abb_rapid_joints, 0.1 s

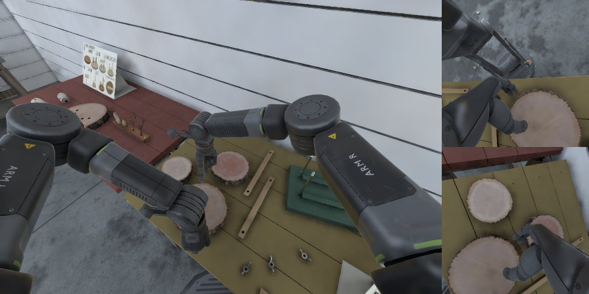R joints 88 -1 -116 63 100 -66 66, 457 55 116, -59 3 -80, 80 -5 -59, 66, tips 15 6 124, 24 87 126, 6 88 125, -10 40 66, -21 39 60. L joints 89 20 -122 128 68 -65 -71, 269 74 105, 59 -4 -81, 81 -5 59, 65, tips 15 -7 124, 24 -87 126, 6 -87 125, -10 -40 66, -21 -39 60. Torso joints 393. Base. Camera 73 -1 685, 68 -3 -73, -4 -100 0
T_ROB_R: MoveAbsJ [88.2,-1.1,-116.1,62.7,100.2,-65.9,65.6], vmax, fine, tool0;
T_ROB_R: g_MoveTo 66.2;
T_ROB_R: Set_thumb [15.1,6.4,124.4];
T_ROB_R: Set_index [23.9,87.4,125.6];
T_ROB_R: Set_middle [6.0,87.7,125.3];
T_ROB_R: Set_ring [-9.9,39.9,66.2];
T_ROB_R: Set_little [-21.4,39.1,59.6];
T_ROB_L: MoveAbsJ [89.1,19.7,-122.4,127.6,68.5,-64.9,-70.7], vmax, fine, tool0;
T_ROB_L: g_MoveTo 65.4;
T_ROB_L: Set_thumb [15.1,-6.9,124.3];
T_ROB_L: Set_index [23.9,-87.4,125.6];
T_ROB_L: Set_middle [5.8,-87.1,125.3];
T_ROB_L: Set_ring [-9.7,-40.3,66.2];
T_ROB_L: Set_little [-21.3,-39.2,59.7];
Set_torso [393.4];
Set_base [0.0,0.0,0.0];

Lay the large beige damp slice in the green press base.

T_ROB_R: MoveAbsJ [85.1,-2.1,-113.4,60.0,96.6,-67.0,65.6], vmax, fine, tool0;
T_ROB_R: g_MoveTo 66.1;
T_ROB_R: Set_thumb [15.3,6.6,124.3];
T_ROB_R: Set_index [23.8,86.7,125.6];
T_ROB_R: Set_middle [6.0,87.8,125.3];
T_ROB_R: Set_ring [-9.9,40.0,66.9];
T_ROB_R: Set_little [-21.1,39.1,59.0];
T_ROB_L: MoveAbsJ [89.1,19.9,-122.5,127.5,68.7,-64.7,-71.3], vmax, fine, tool0;
T_ROB_L: g_MoveTo 65.7;
T_ROB_L: Set_thumb [15.3,-6.6,124.3];
T_ROB_L: Set_index [23.8,-86.7,125.6];
T_ROB_L: Set_middle [5.8,-87.0,125.3];
T_ROB_L: Set_ring [-9.8,-40.6,65.5];
T_ROB_L: Set_little [-21.0,-39.1,59.0];
Set_base [0.0,0.2,0.0];
